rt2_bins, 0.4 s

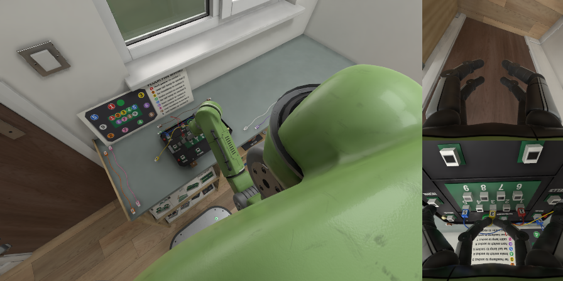R 474 -243 60, 44 -1 -90, 2 100 -1, 126, tips 18 -98 131, 18 104 128, -18 7 143, -18 -9 146. L 426 495 147, 48 13 -87, -27 96 0, 30, tips 18 23 147, 18 -23 146, -18 -23 147, -18 23 147. Base. Camera 84 -39 731, 39 -29 -87, -60 -80 0

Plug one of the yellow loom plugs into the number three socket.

0 128 128 128 128 128 128 0 128 128 128 128 128 128 128 139 134 128 123 132 128 128 128 128 128 128 195 128 128 128 128 128 128 128 128 128 128 128 128 128 128 128
